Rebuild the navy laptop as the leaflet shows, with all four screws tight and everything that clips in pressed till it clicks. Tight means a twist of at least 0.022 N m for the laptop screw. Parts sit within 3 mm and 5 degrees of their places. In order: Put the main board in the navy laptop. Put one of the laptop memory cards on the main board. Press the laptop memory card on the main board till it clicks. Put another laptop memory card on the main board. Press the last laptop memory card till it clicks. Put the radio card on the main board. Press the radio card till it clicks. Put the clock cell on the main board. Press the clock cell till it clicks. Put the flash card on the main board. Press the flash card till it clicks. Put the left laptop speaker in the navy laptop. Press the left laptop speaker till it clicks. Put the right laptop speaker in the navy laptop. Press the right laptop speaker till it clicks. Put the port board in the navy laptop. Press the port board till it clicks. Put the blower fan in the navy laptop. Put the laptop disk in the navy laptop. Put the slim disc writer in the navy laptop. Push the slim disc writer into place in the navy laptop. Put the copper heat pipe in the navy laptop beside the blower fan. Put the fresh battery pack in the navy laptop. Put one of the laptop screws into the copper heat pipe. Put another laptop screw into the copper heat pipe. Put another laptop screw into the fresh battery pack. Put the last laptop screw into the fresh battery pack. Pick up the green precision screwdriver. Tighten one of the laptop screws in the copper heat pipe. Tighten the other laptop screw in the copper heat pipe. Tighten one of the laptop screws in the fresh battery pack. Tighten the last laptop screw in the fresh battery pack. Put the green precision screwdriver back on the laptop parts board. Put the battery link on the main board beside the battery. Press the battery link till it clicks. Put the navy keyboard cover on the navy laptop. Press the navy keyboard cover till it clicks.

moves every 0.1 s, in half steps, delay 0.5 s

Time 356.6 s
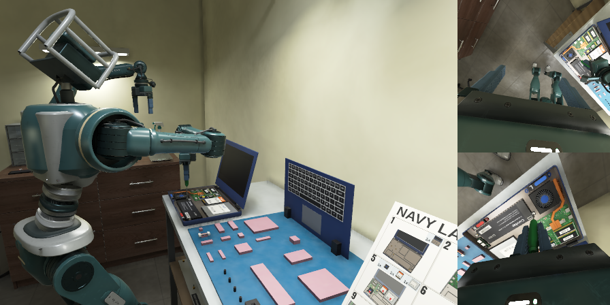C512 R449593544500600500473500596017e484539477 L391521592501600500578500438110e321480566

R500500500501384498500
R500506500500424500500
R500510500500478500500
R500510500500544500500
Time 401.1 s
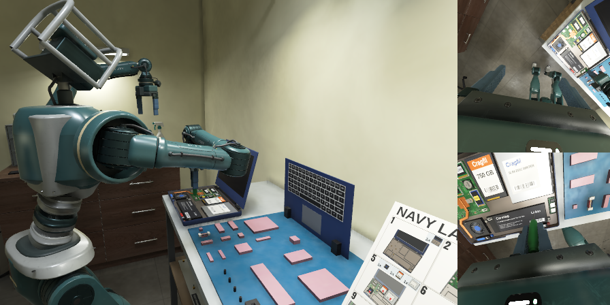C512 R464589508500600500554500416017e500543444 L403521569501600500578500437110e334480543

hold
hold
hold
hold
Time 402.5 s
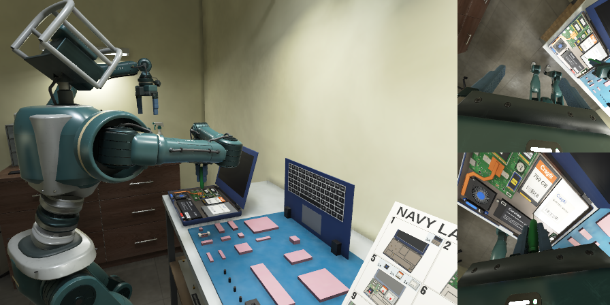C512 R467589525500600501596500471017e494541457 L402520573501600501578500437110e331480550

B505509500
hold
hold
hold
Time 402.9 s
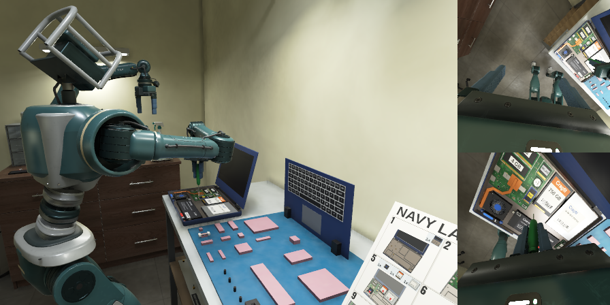C512 R462589539500600500596500471017e489541470 L397521587501600500578500437110e326480563

hold
hold
R502500505500490500500
R506500514500478500500
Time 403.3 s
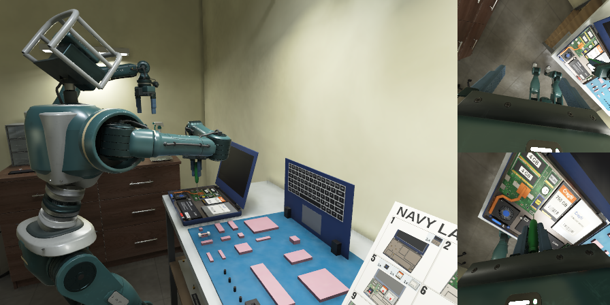C512 R461589542500600500596500471017e488541473 L395521591501600500578500437110e325480565

R511500526500458500500
R515498537500442500500
R515498537500440500500
R511500531500448500500
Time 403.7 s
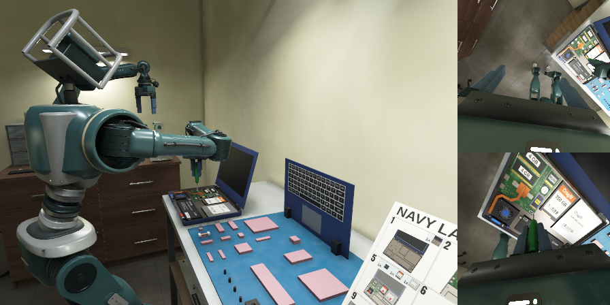C512 R461589543500600500596500473017e488541473 L395521590501600500578500437110e325480565

R509506518501466498500
R504510509
R501508503502496501500
hold
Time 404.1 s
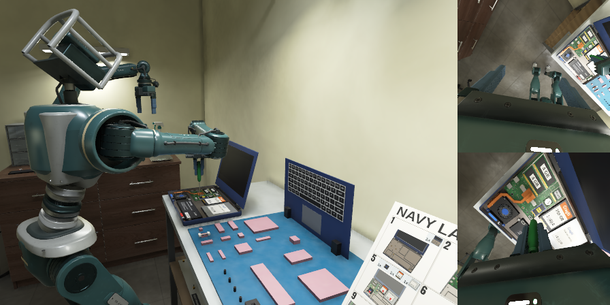C512 R464589549500600499600500509017e485539478 L395521591501600500578500437110e325480565

R501500498500500500500
hold
R500500500
hold
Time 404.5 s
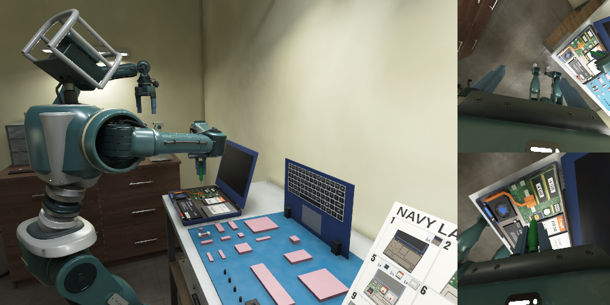C512 R465590552500600500597500524017e484539479 L395521591501600500578500437110e325480565

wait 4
R499500497
hold
hold
hold
R501508503
R502514505
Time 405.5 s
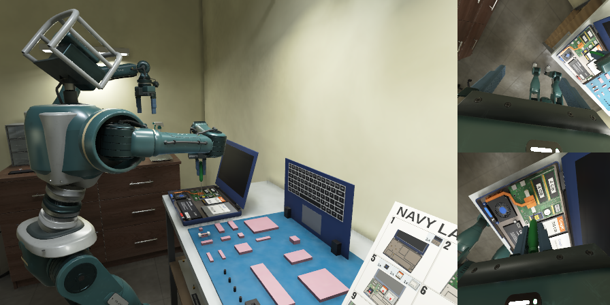C512 R465590552500600500597500524017e484539479 L395521591501600500578500437110e325480565

R499518506
R500518504
R499514502
R500508500
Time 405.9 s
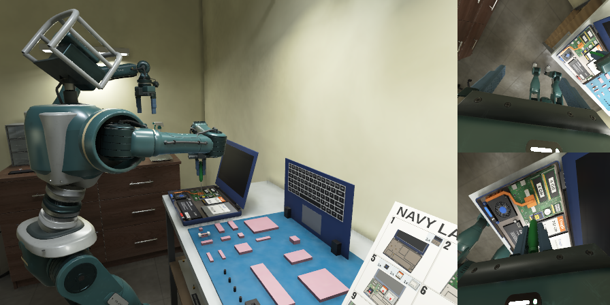C512 R465591552500600500597500524017e484540479 L395521591501600500578500437110e325480565

hold
hold
hold
R499508502
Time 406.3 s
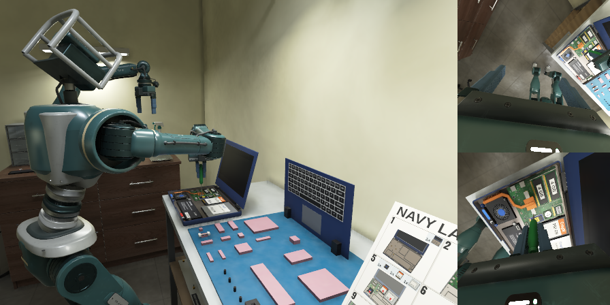C512 R465594552500600500597500524017e483541480 L395521591501600500578500437110e325480565

hold
R499514502
R501520503502508501500
R499522502502550501500
R499522502501596503500
R499522502501620503500
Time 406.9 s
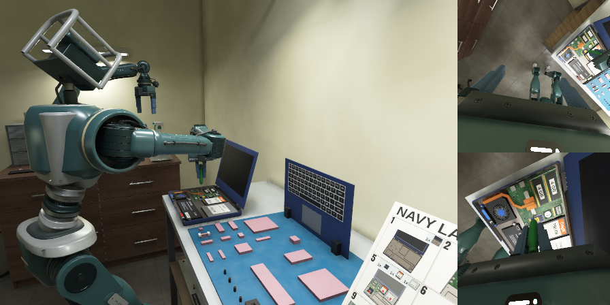C512 R465594552501600500597500524017e483541480 L395520590501600501578500437110e325480565

R500518500499626502500
R500518500499628502500
R500520500499628502500
R500520500499628502500
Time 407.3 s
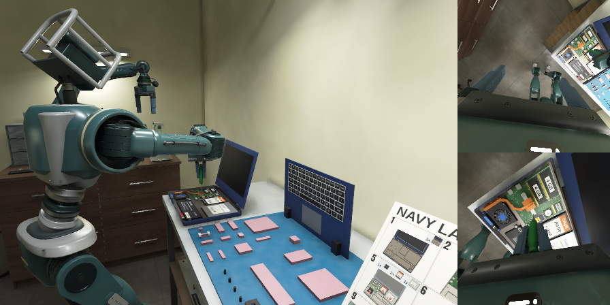C512 R464594553501600501600499491017e483542480 L395520590501600501578500437110e325480565

R500520500499628502500
R502520501499628502500
R502520501499618502500
R501520498499578502500
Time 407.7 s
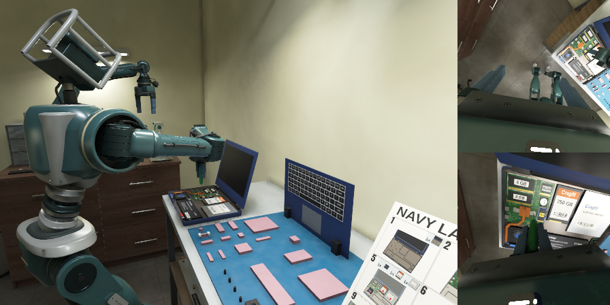C512 R464594553500600500556500417017e482544480 L395520590501600501578500437110e325481565

R501520498
hold
hold
hold
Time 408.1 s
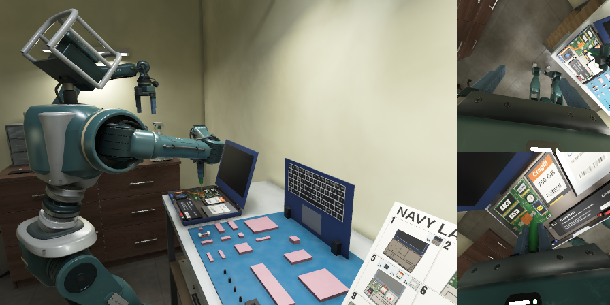C512 R464594554500600500471500404017e481546481 L395520590501600501578500437110e325480565

R501506498
R500496500
R496484500
R492476503
R492482503
hold
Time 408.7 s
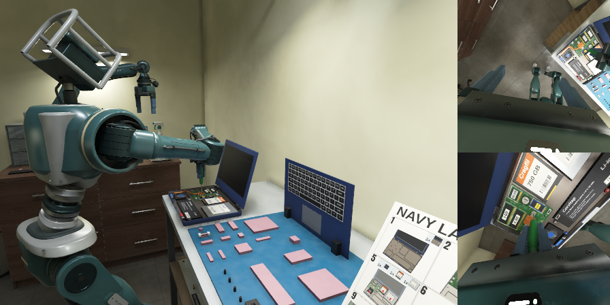C512 R464594554500600500459501409017e481546481 L395520590501600501578500437110e325481565

hold
hold
hold
hold
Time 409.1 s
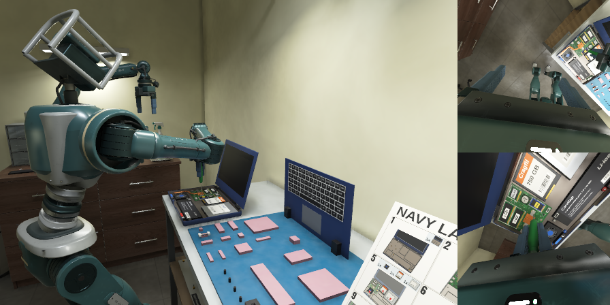C512 R463591554500600500458500409017e481545481 L395520591501600500578500437110e325480565

hold
R500494500
R499488502500494500500
R497488505500472500500
R497494510500448500500
R495500513500426500500
R494500517500410500500
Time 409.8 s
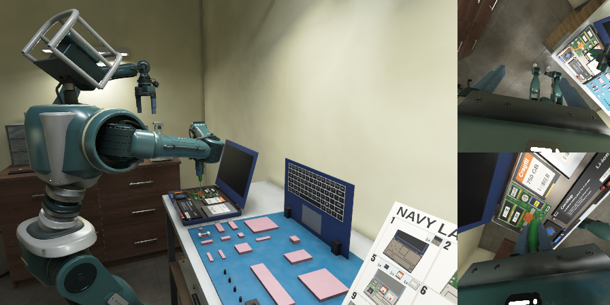C512 R463591554500600500458500409017e481545481 L395521591501600500578500437110e325480565

R493500519501402498500
R493500519501400498500
R493500519502400501500
R493500519502400501500
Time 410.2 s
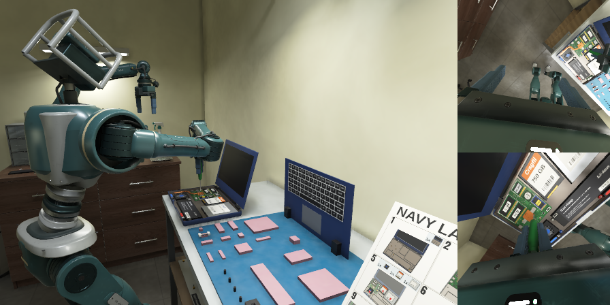C512 R463589555500600500483500401017e480543483 L395521591501600500578500437110e325480565

R493500519500400500500
R493500519501402498500
R494500517501414498500
R495502513500430500500
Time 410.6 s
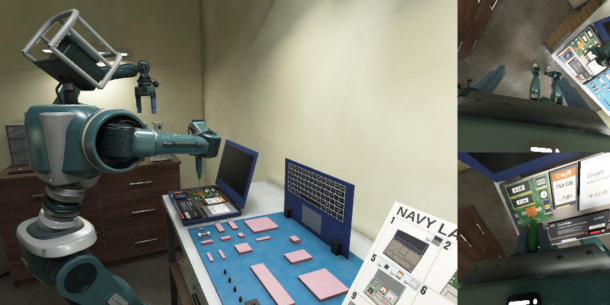C512 R461589559500600500550500414017e478540487 L395521591501600500578500437110e325480565

R496506507500456500500
R498510504500478500500
hold
hold
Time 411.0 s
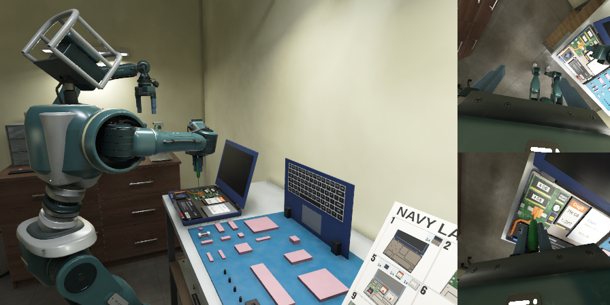C512 R460589563500600500594500467017e475538490 L395521591501600500578500437110e325480565

hold
hold
hold
hold
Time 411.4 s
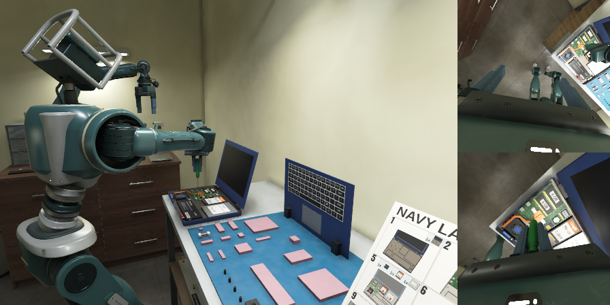C512 R459591564500600500600500494017e474538491 L395521591501600500578500437110e325480565

hold
R502508505
R504514509
R503516508
R502514505
R501512503
R500508500
hold
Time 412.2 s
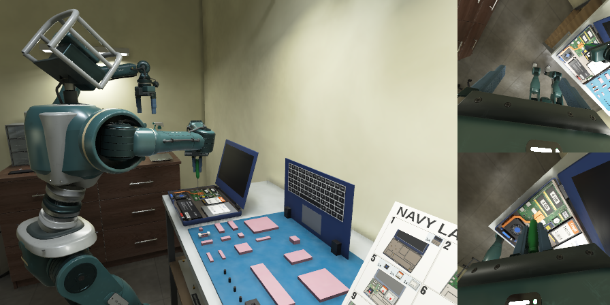C512 R459592565500600500600500494017e473539492 L395521591501600500578500437110e325480565

hold
R500502500
hold
hold
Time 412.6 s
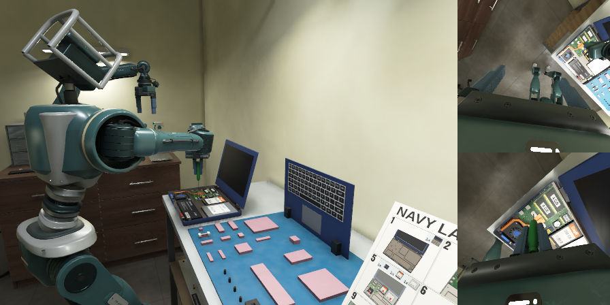C512 R460594566500600500600500494017e472540492 L395521591501600500578500437110e325480565

R500504500
R500508500
R500514500
R500518500500508500500
R500520500500550500500
R500520500499596502500
R500520500499620502500
R500520500499626502500
